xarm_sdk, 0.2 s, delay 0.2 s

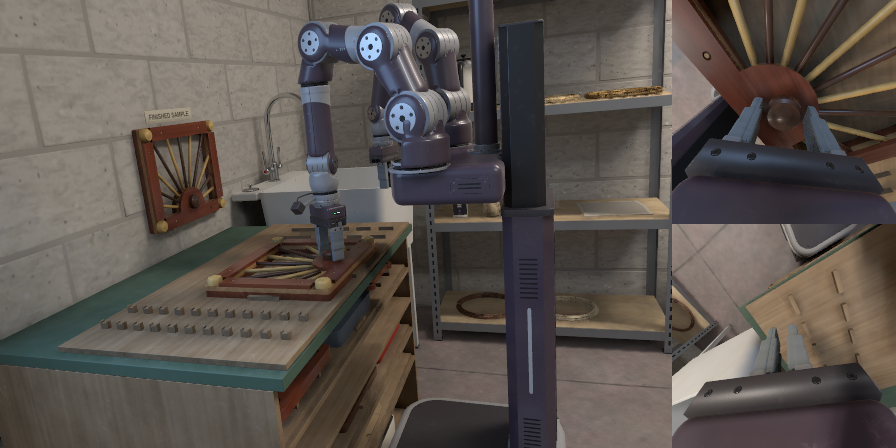R 284 -329 155, -1 0 -100, 29 96 0, 14. L 313 114 64, 1 0 -100, 79 -62 1, 58. Base. Camera -188 1314 435, 36 -90 -22, -93 -35 -10
right.set_servo_cartesian([283.8, -328.6, 155.5, 179.9, -0.4, 163.1])
right.set_gripper_position(131)
left.set_servo_cartesian([313.1, 113.8, 64.2, 179.7, -0.4, 51.7])
left.set_gripper_position(527)
base.move(0.0, 0.0, 0.0)

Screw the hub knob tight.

right.set_servo_cartesian([283.7, -328.6, 155.5, 179.9, -0.4, 163.1])
left.set_servo_cartesian([313.4, 114.3, 64.0, 179.7, 0.1, 100.6])
base.move(0.1, 0.0, 0.0)
